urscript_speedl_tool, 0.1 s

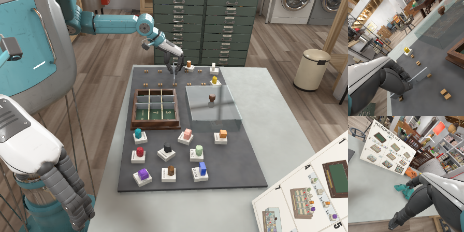R -151 290 207, 0 100 0, 86 0 -52, 96, tips 15 -12 123, 21 106 124, 4 106 125. L 14 536 996, 5 100 0, -100 5 -5, 0, tips 15 -38 124, 21 -53 126, 4 -54 125. Base. Camera 584, 2 62 79, 100 -2 0

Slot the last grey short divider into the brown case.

speedl(in_tool([0.000, 0.000, 0.000, 0.00, 0.00, 0.00]), a=5) # right
rq_move(0) # right
set_thumb([0.000, 0.000, 0.000]) # right
set_index([0.000, 0.000, 0.000]) # right
set_middle([0.000, 0.000, 0.000]) # right
speedl(in_tool([0.081, 0.015, -0.155, 0.01, 0.02, 0.46]), a=5) # left
rq_move(255) # left
set_thumb([0.000, 0.000, 0.000]) # left
set_index([0.000, 0.000, 0.000]) # left
set_middle([0.000, 0.000, 0.000]) # left
set_base([0.000, 0.000, 0.00])
